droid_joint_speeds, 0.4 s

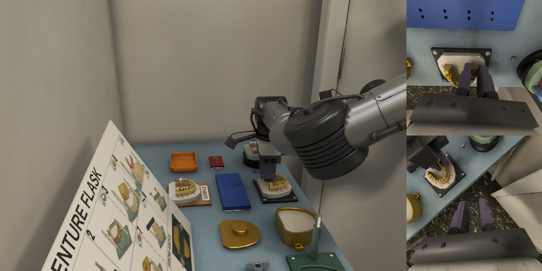R joints -1 8 -44 126 -19 -94 40, 362 -46 113, 57 0 -82, 0 -100 0, 22. L joints 54 17 -82 81 58 -81 87, 499 35 46, -1 -1 -100, 38 -93 1, 15. Torso joints 387. Base. Camera 292 839 501, 41 -82 -39, -90 -44 -1

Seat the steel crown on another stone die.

[0.00, 0.00, 0.00, 0.00, 0.00, 0.00, 0.00, 0.77, 0.07, -0.05, 0.11, 0.04, 0.02, -0.15, 0.29, 0.85, 0.000, 0.000, 0.000, 0.000]
